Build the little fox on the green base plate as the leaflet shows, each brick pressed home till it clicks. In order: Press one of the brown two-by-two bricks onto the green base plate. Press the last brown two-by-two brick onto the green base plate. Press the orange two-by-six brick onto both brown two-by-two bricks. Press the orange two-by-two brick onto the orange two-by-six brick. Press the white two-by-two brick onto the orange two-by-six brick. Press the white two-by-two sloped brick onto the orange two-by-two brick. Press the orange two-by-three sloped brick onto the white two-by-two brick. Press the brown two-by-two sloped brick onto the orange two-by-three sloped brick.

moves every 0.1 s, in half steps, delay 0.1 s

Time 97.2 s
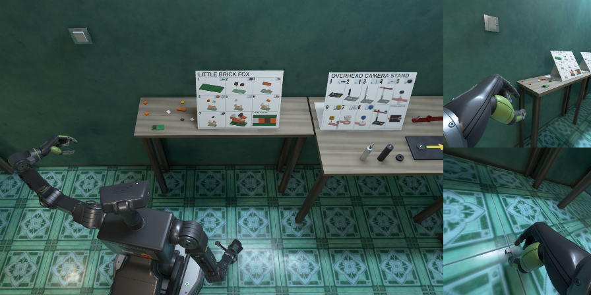C558 R519999396482597517568500573016t515525624i515568626m506544574r490541566l479539559e494907332 L331806449576562519483547413017t515475625i515431626m506457574r490460566l479461559e294862410

hold
R499500502
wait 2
R500500500
hold
R502500501493500505500
R503498503485500511500
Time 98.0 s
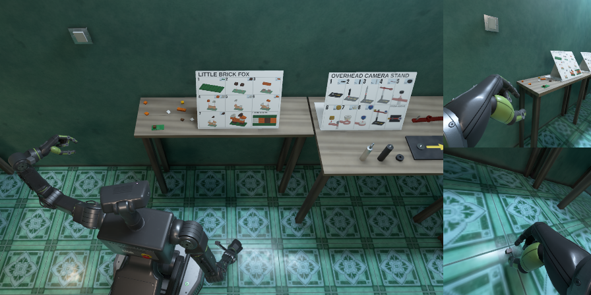C558 R519999396482597517568500573016t515525624i515568626m506544574r490541566l479539559e494907332 L331806449576562519483547413017t515475625i515431626m506457574r490460566l479461559e294862410

R505496504482498516500
R503498503480498517500
R503498503480500515500
R502498504481502513500
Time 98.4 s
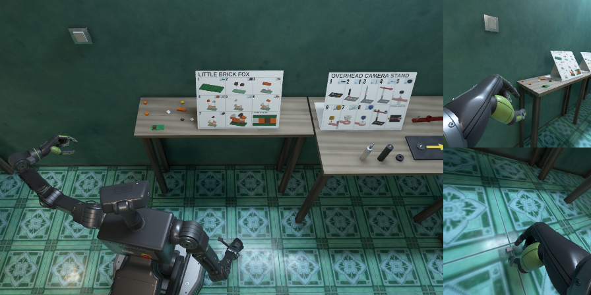C558 R519999396471596503566518573016t515525624i515568626m506544574r490541566l479539559e500905335 L331806449576562519483547413017t515475625i515431626m506457574r490460566l479461559e294862410

R502498504484504510500
R502498501485506506500
R500498503486506504500
R499500502487508503500
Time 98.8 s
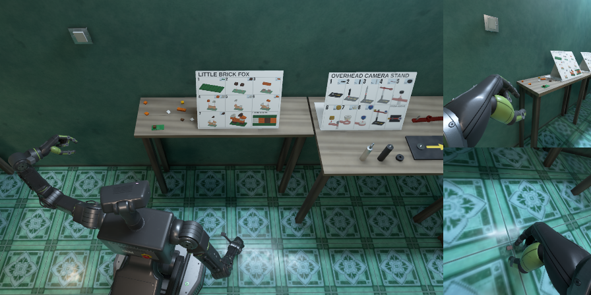C558 R519999396465594494567529569016t515525624i515568626m506544574r490541566l479539559e501906336 L331806449576562519483547413017t515475625i515431626m506457574r490460566l479461559e294862410

R499500502489510501500
R498500499491510498500
R499500502493512496500
R497502500492514494500
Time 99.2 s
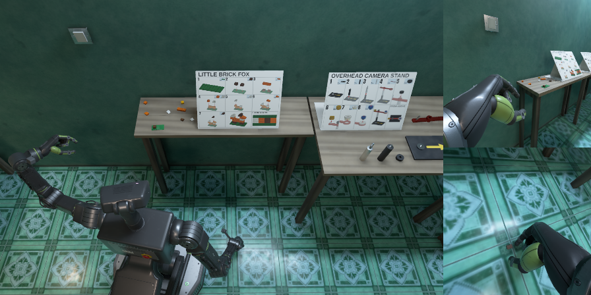C558 R519999397464593489571535561016t515525624i515568626m506544574r490541566l479539559e498907338 L331806449576562519483547413017t515475625i515431626m506457574r490460566l479461559e294862410

R496502502492516491500
R496502499492516488500
R496502499494518485500
R496502499494520482500
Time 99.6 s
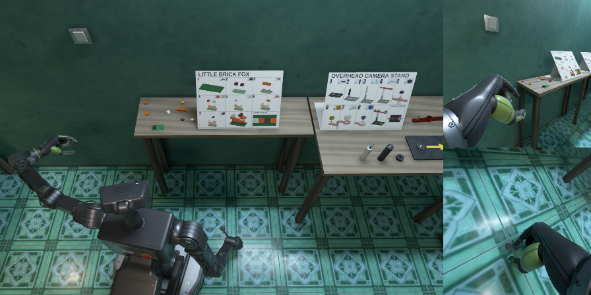C558 R518999396468594488579533551016t515525624i515568626m506544574r490541566l479539559e491910338 L331806449576562519483547413017t515475625i515431626m506457574r490460566l479461559e294862410

R494502498493522481500e455512510
R494502501492524478500e463510513
R496502502494524479500e472508515
R496502502494520482500e482506516
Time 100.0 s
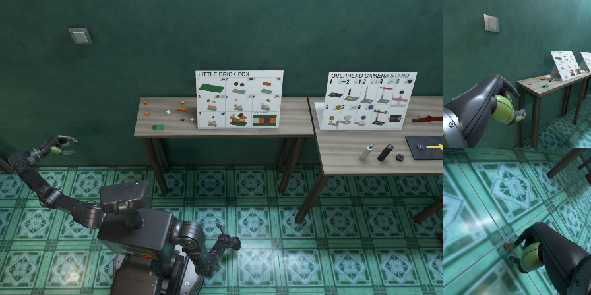C558 R518999396480597488591523535016t515525624i515568626m506544574r490541566l479539559e481913340 L331806449576562519483547413017t515475625i515431626m506457574r490460566l479461559e294862410

R497502500493516484500e493504515
R497502500493514486500e500502516
R497502500493516486500e502502520
R497502500493516484500e501502524
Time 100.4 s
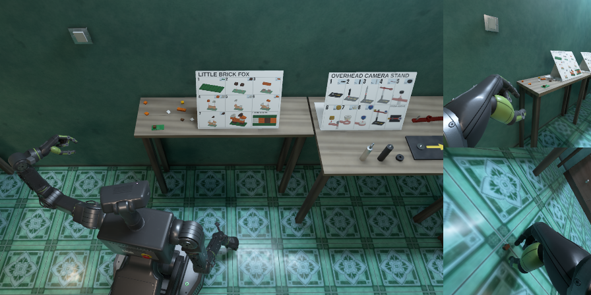C558 R517999396490598485597513522016t515525624i515568626m506544574r490541566l479539559e479914344 L331806449576562519483547413017t515475625i515431626m506457574r490460566l479461559e294862410

R494502501493518484500e501504530
R496502502492518485500
R499502502492514488500
hold
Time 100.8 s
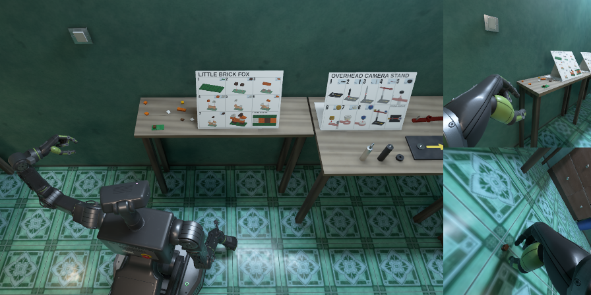C558 R517999396499598481600503508016t515525624i515568626m506544574r490541566l479539559e479914350 L331806449576562519483547413017t515475625i515431626m506457574r490460566l479461559e294862410

hold
hold
hold
R500502500500502500500
R502506504500504500500
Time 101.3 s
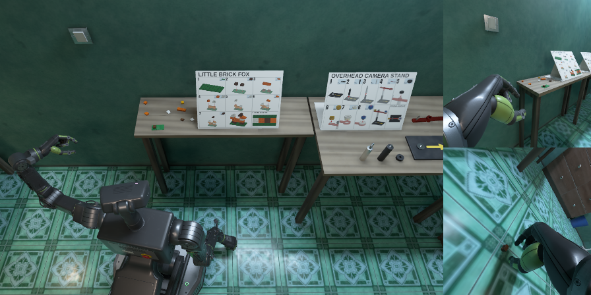C558 R517999396501598479600500505016t515525624i515568626m506544574r490541566l479539559e478915352 L331806449576562519483547413017t515475625i515431626m506457574r490460566l479461559e294862410

R501510511500506500500
R503512515500508500500
R501514514500508500500
R501522508
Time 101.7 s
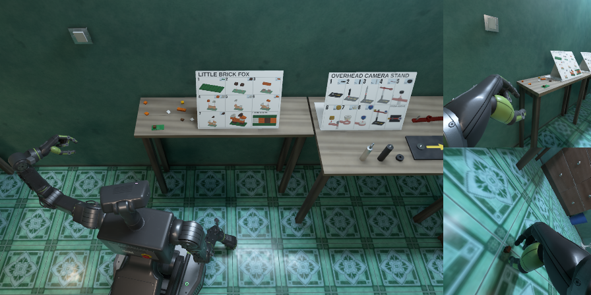C558 R517999398500598479600500501016t515525624i515568626m506544574r490541566l479539559e478915357 L331806449576562519483547413017t515475625i515431626m506457574r490460566l479461559e294862410

R500528503
R501520498
R500510500
R500504500
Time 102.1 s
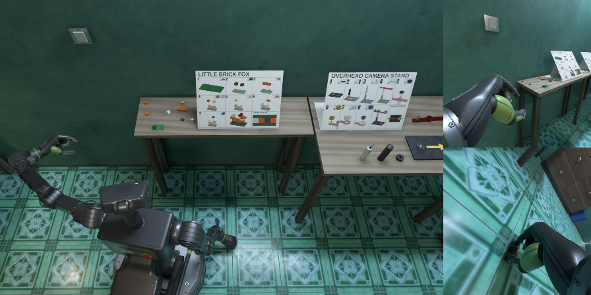C558 R517999399500598479600500499016t515525624i515568626m506544574r490541566l479539559e479914367 L331806449576562519483547413017t515475625i515431626m506457574r490460566l479461559e294862410

R502504501
hold
R500502500
Rt501501500i500501500
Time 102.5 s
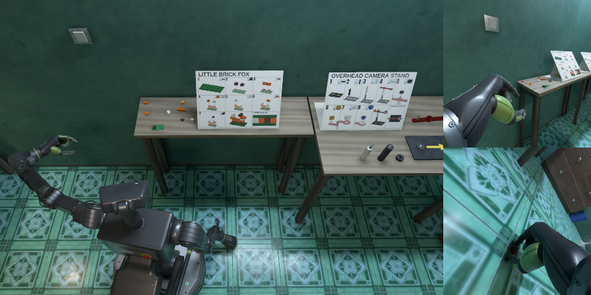C558 R518999399500598479600500499016t514525624i515568625m506544574r490541566l479539559e479914368 L331806449576562519483547413017t515475625i515431626m506457574r490460566l479461559e294862410

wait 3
Rt502501500
hold
hold
R499500502t501506500i500495500
R499500504
Ri500495500
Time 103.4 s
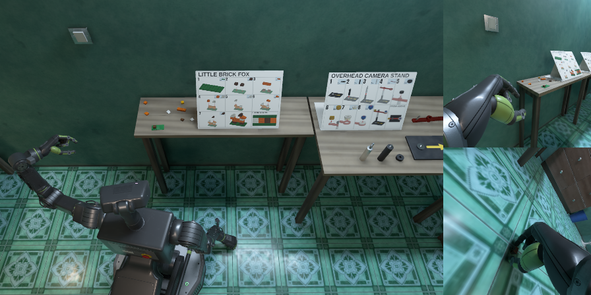C558 R517999399500598479600500499012t515528624i515566626m506543574r490541566l479539559e479914367 L331806449576562519483547413017t515475625i515431626m506457574r490460566l479461559e294862410

Rt500505500i501494500
Rt500505500
Rt500505500i501494500
Rt500503500
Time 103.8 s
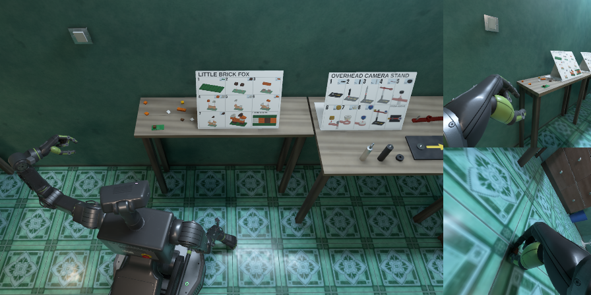C558 R517999399500598479600500499005t515533625i515562626m506543574r490541566l479539559e479914368 L331806449576562519483547413017t515475625i515431626m506457574r490460566l479461559e294862410

Rt501509497i502489496m500500499r500500499l500500499
Rt502518493i503480492m500500497r500500497l500500498
Rt503526489i505474488l501500497
R500496500t503522491i504479491m500500497r500500497
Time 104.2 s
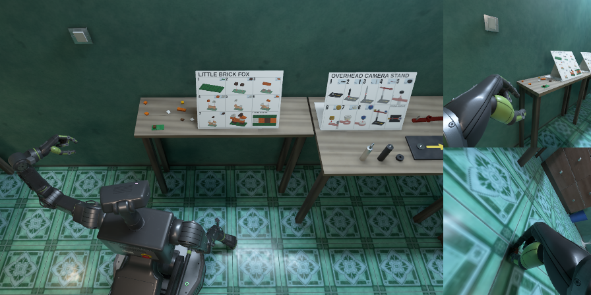C558 R517999399500598479600500499002t515534624i516559625m506544572r490541563l479539557e479914368 L331806449576562519483547413017t515475625i515431626m506457574r490460566l479461559e294862410

R500492500t501514495i502486495m500500497r500500497l501501497
R501486498t501510497i502489497m500500497
R500480500m500500497r500500497l500500498
R500472500i502489496m500500497l500500498
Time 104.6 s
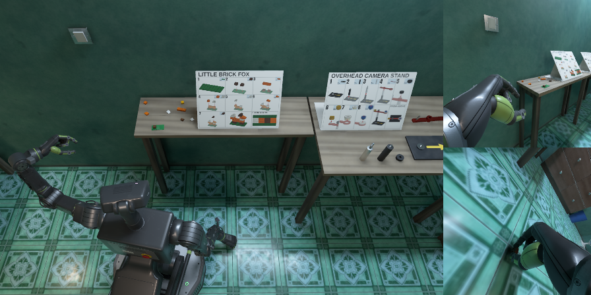C558 R517999399500598479600500499003t515534624i516560626m506544569r490541561l479540555e479914364 L331806449576562519483547413017t515475625i515431626m506457574r490460566l479461559e294862410

R500468500m500500497r500501497l500500498
R500478500
Rt502512496m500500497r500501498l500501498
hold
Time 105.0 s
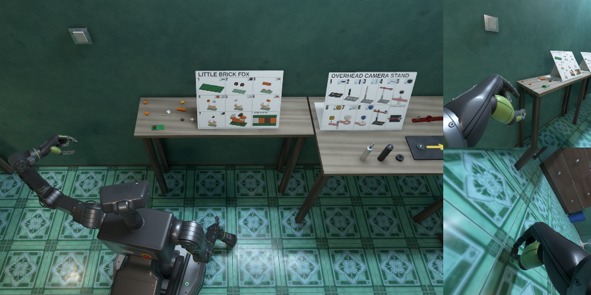C558 R517999399500598479600500499003t515533624i516559625m506544566r490541558l479540552e478915357 L331806449576562519483547413017t515475625i515431626m506457574r490460566l479461559e294862410

Rm500501497r499501499
hold
Rr499501499l500501500
R500498500 L502496501
R500490500e500490497 L502490501e500492500
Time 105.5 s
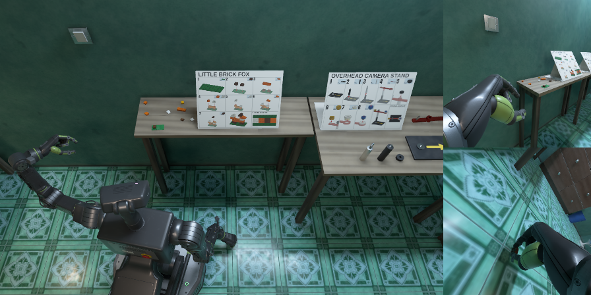C558 R517999399500598479600500499004t515534624i516560625m506545563r490542556l478542551e478915357 L331806449576562519483547413017t515475625i515431626m506457574r490460566l479461559e294862410

R500480500e501480498 L502478501e500480500
R502470501e502468501 L503468503e502470501
R500462500e500462497 L503460503e500462500
R500452500e498460490 L502452501e497454497
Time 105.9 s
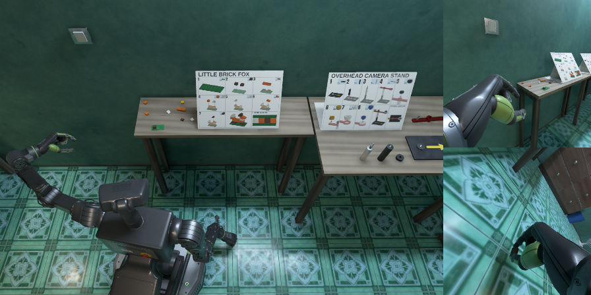C558 R517999399500598479600500499004t515534624i516560625m506545563r490543556l478542551e478911356 L331801449576562519483547413017t515475625i515431626m506457574r490460566l479461559e293858410

R500450500e497460487 L502448501e495450496
R500458500e500460497 L503456500e498458499
R501460498e500460497 L504458501e500460500
R500460500e500460500 L503460503e502462501
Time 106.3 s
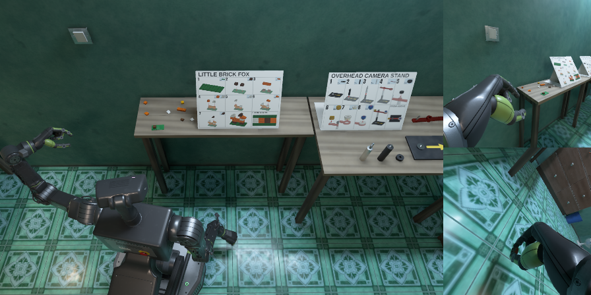C558 R517999399500598479600500499004t515534624i516560625m506545563r490543556l478542551e477903355 L331791449576562519483547414017t515475625i515431626m506457574r490460566l479461559e293848409

R500460500e500458500 L502458501e500460500
R500462500e500458503 L502460501e502462501
R502458501e500458500 L502458501e500460500
R500460500e500458500 L503460503e502462501
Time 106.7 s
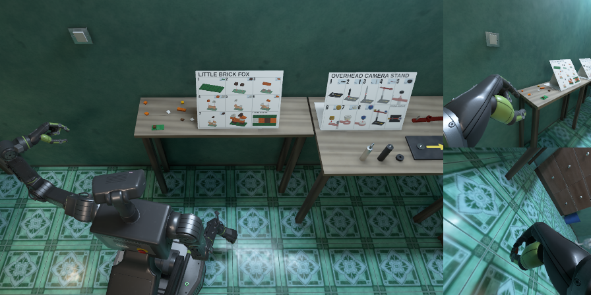C558 R517992399500598479600500499004t515534624i516560625m506545563r490543556l478542551e478894355 L331782449576562519483547413017t515475625i515431626m506457574r490460566l479461559e293839409

R500458500e498458499 L503456503e500460500
R500462500e500458500 L502460501e502462501
R500460500e500458500 L502458501e500460500
R502458501e500458500 L503458503e500460500
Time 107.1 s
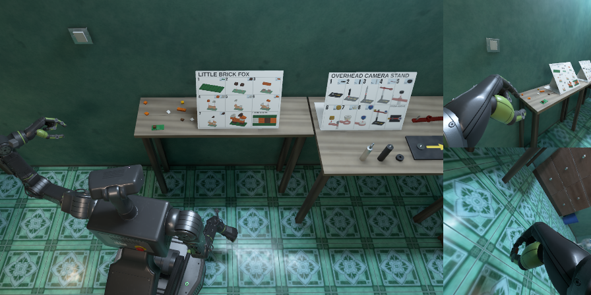C558 R517983399500598479600500499004t515534624i516560625m506545563r490543556l478542551e477885355 L330773449576562519483547413017t515475625i515431626m506457574r490460566l479461559e293831409

R502458501e500458500 L503456503e500458500
R500462500e500458500 L502460501e502462501
R500460500e500458500 L502458501e500460500
R500458500e498458499 L503456500e500458500
